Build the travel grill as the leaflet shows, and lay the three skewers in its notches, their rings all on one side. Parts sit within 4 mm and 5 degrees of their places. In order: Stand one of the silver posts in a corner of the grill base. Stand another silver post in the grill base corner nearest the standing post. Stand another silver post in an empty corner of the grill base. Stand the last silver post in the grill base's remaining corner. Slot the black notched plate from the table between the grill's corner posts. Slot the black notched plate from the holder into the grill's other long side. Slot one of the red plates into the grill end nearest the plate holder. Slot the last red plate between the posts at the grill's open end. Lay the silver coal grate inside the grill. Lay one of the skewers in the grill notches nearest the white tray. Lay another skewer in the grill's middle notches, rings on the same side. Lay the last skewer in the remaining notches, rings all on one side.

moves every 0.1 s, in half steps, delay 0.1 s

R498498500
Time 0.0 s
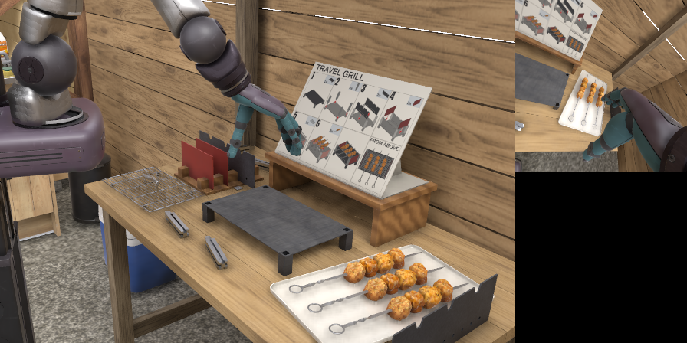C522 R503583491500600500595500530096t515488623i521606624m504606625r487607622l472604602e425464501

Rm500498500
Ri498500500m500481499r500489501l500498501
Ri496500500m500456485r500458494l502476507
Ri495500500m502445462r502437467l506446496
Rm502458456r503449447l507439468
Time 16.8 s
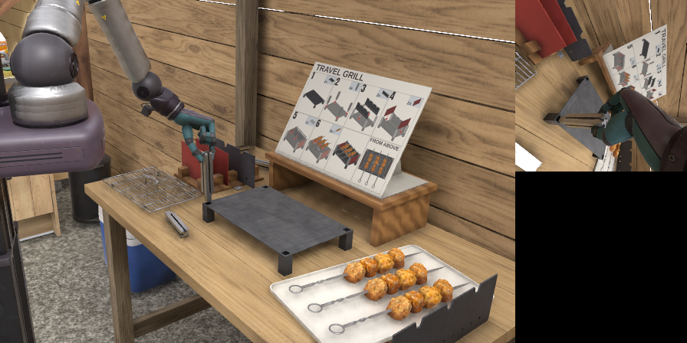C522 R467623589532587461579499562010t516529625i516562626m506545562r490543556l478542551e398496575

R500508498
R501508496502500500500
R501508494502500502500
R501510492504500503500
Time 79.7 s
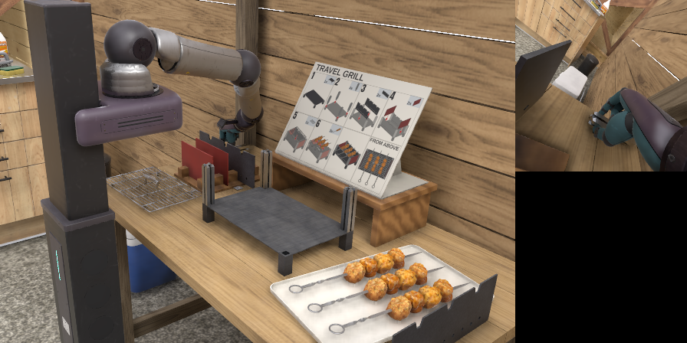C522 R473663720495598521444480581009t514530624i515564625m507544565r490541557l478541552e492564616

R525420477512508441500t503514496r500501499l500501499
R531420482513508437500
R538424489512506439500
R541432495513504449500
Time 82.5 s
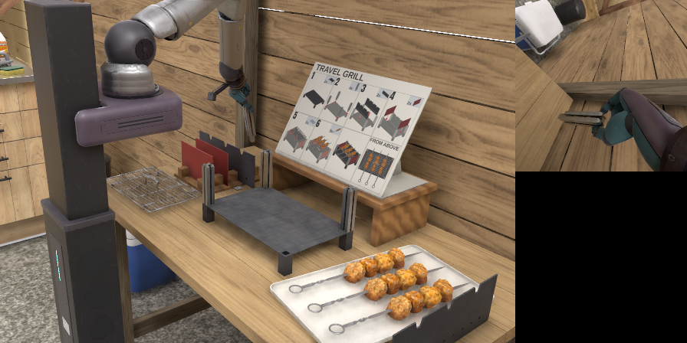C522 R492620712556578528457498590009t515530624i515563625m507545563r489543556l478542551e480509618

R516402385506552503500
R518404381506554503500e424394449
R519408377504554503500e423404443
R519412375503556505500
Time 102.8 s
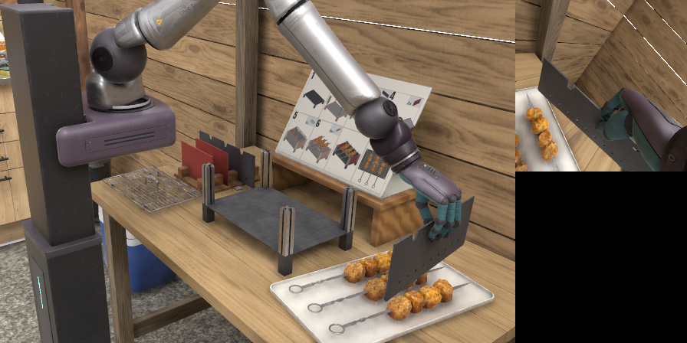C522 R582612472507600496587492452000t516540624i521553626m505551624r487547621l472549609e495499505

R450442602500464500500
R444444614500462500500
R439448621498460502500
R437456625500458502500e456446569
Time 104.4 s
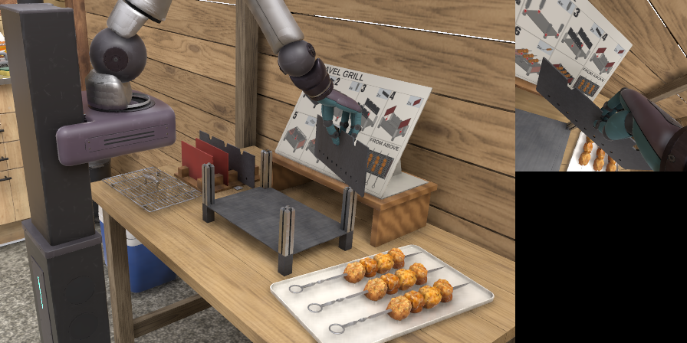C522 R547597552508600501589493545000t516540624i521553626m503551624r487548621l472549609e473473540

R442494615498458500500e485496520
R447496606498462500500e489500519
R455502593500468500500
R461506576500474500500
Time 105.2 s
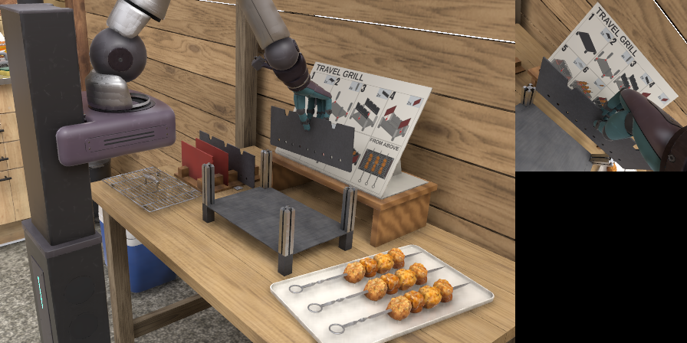C522 R533599584507600502566493575000t516540624i521553626m503551625r487548621l472549609e471473548

R495514507
R495510503
R496504499t502534481
hold
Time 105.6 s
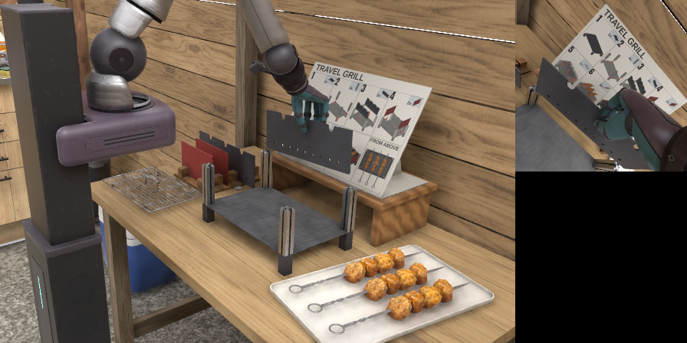C522 R532602586507600502564493576000t516540624i521553626m503551625r487548621l472549609e473475550

hold
hold
R500496498502500500500
R500498498
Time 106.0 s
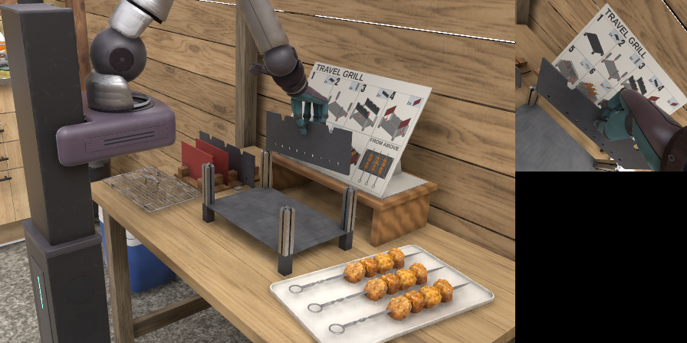C522 R532602586507600503564493576000t516540624i521553626m503551625r487548621l472549609e473475550

R502500498504500501500
hold
R502498498504500499500
R500500498504498499500
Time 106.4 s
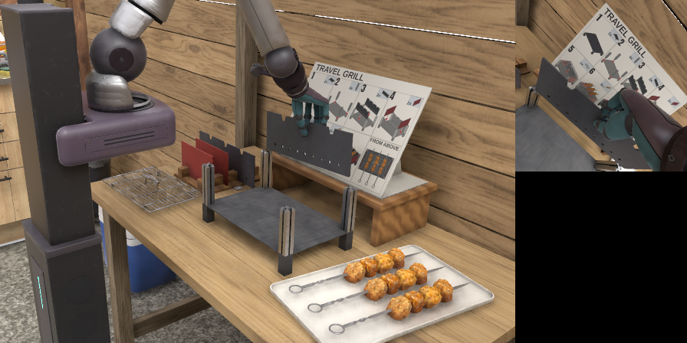C522 R532603586507600504564492576000t516540624i521553626m503551625r487548621l472549609e474476550

R500500498
R500500498504500501500t501534481i497473486
hold
R500496498
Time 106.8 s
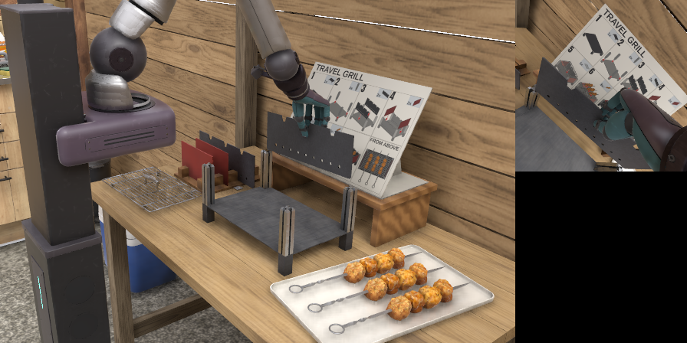C522 R533604586507600506564491576000t516540624i521552626m503551625r487548621l472549609e475476550

hold
hold
hold
hold
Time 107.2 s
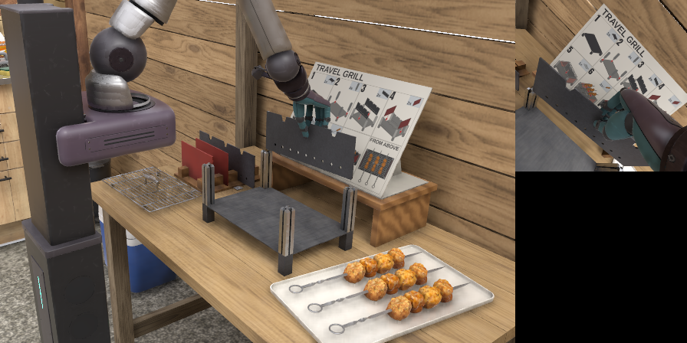C522 R533604586507600507564490576000t516540624i522552626m503551625r487548621l472549609e476477550

R500494500500500498500
hold
R500494502
R500494500
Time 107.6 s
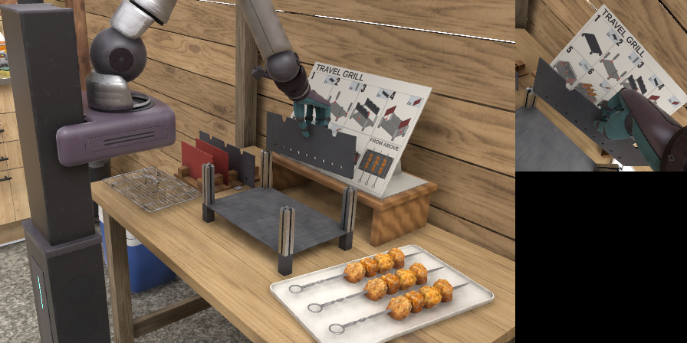C522 R534604586508599507564490576000t516540624i522552626m503551625r487548621l472549609e476477550

R502494500
R502494500498500498500
hold
R500492500
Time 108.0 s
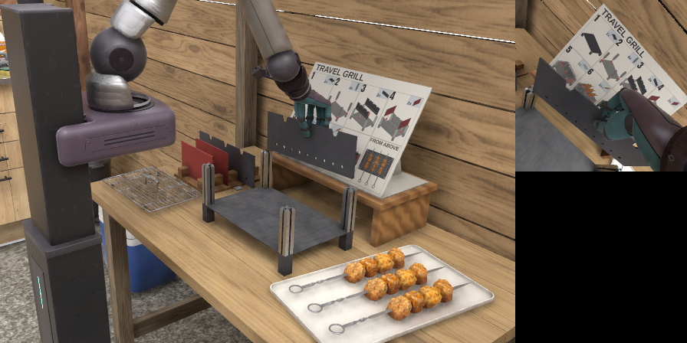C522 R534604586508599507564490576000t516540624i522552626m503551625r487548621l472549609e476477550

hold
hold
hold
R498498500
R500500502
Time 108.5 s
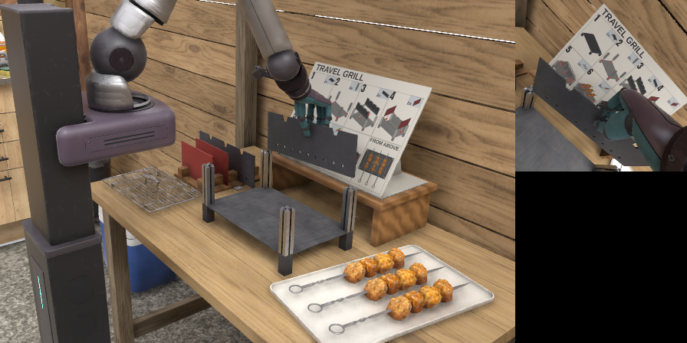C522 R534604586509599506564490576000t516540624i522552626m503551625r487548621l472549609e476477550

R500504502
R500506500
R498506500
R496506499500500498500
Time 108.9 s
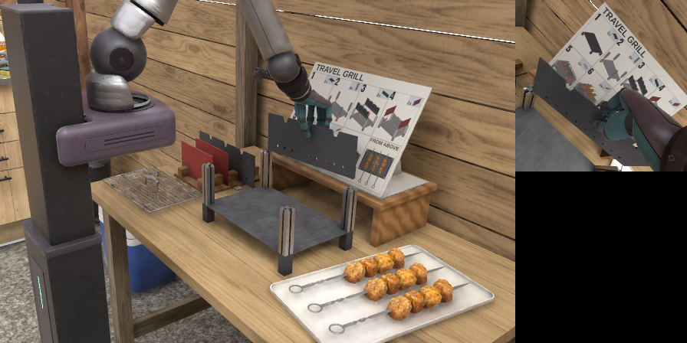C522 R535605587509599506564490576000t516540624i522552626m503551625r487549621l472549609e477477551

R494504501498500498500
R490502503498502498500
R490498501
R488496496500506500500
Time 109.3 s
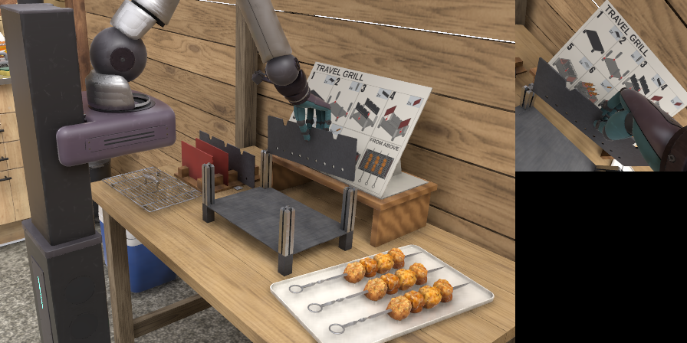C522 R534607587510599505564490576000t516540624i522552626m503551625r487549621l472549609e477478554

R491494495500506500500t500534481m501494497
R491494495500508500500
R493494495
R493494495
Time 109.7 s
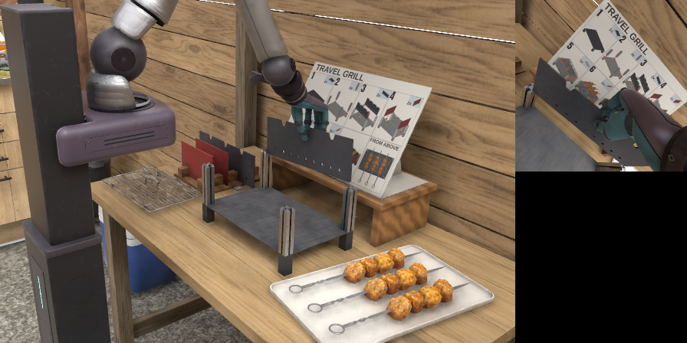C522 R533607587510599505567490574000t515540624i522552626m504551625r487549621l472549609e476478555

R495494495500502500500
hold
hold
hold
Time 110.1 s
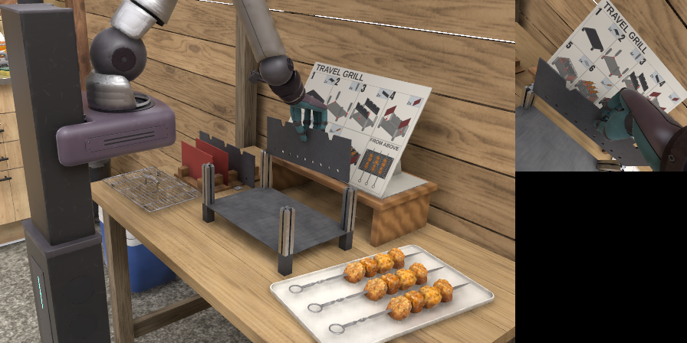C522 R532607586510599505568490573000t515540624i522552626m504551625r487549621l472549609e475478555

R496496497
R496498497502502500500
R496500497
R498502498
R498502498502500502500
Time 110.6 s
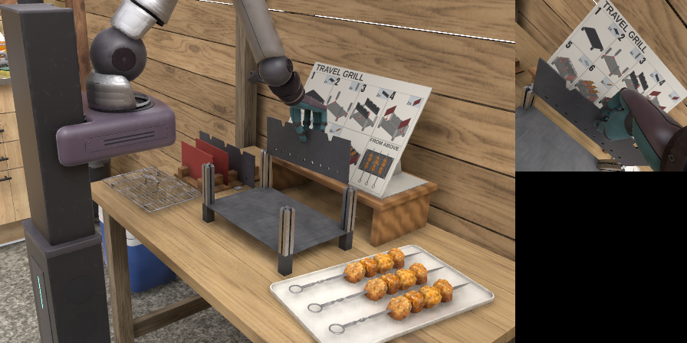C522 R532607586510599505569489572000t515540624i522552626m504551625r487549621l472549609e476478556

R501504496504500503500
R501508496504500503500e518510488
R501510494504500503500
R501506496
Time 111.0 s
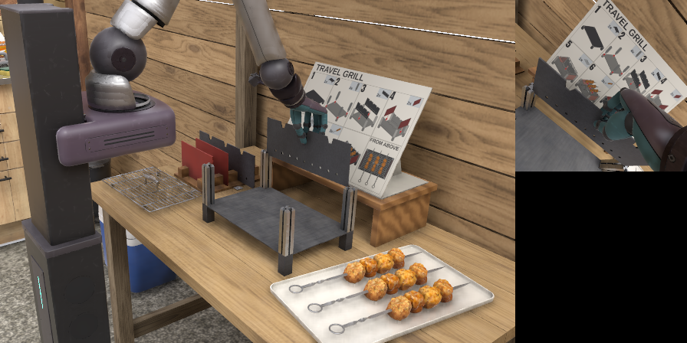C522 R532609586509599506569489572000t515540624i522552626m504551625r487549621l472549609e477479555

hold
Ri496472485r502494497
hold
hold
